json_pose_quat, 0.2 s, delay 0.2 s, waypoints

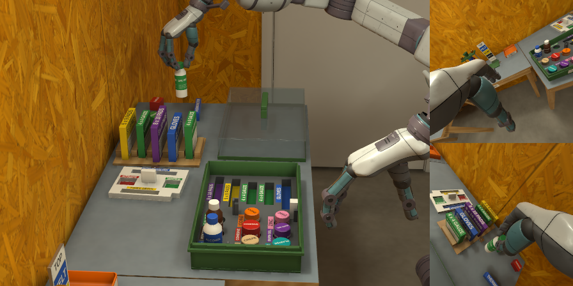R 875 -452 229, 0 0 -100, 95 31 0, 13, tips 22 41 153, 30 72 154, 6 76 154. L 543 500 273, 0 0 -100, -100 0 0, 119, tips 21 14 152, 30 -130 154, 6 -130 154. Base. Camera 848 1505 913, -3 -90 -44, -100 5 -2
{"right": {"position": [0.875, -0.452, 0.229], "rotation": [0.003, 0.588, 0.809, 0.000], "gripper": 0.013, "thumb": [0.022, 0.041, 0.153], "index": [0.030, 0.072, 0.154], "middle": [0.006, 0.076, 0.154]}, "left": {"position": [0.543, 0.500, 0.273], "rotation": [0.000, 0.707, -0.707, 0.000], "gripper": 0.119, "thumb": [0.021, 0.014, 0.152], "index": [0.030, -0.130, 0.154], "middle": [0.006, -0.130, 0.154]}, "base": [0.000, 0.000, 0.000]}

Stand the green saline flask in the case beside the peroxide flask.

{"right": {"position": [0.867, -0.397, 0.237], "rotation": [0.000, 0.588, 0.809, -0.001], "gripper": 0.001, "thumb": [0.023, 0.053, 0.149], "index": [0.030, 0.065, 0.152], "middle": [0.006, 0.072, 0.153]}, "left": {"position": [0.544, 0.499, 0.273]}, "base": [0.000, 0.000, -0.001]}
